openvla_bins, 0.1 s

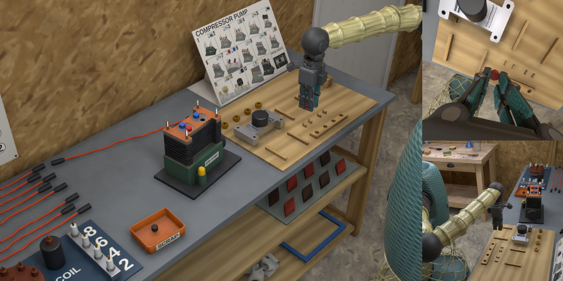R 328 -127 1864, 2 79 62, 62 -49 61, 18. Camera 1197, -1 -79 -62

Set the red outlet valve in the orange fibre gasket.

110 127 117 128 128 128 0
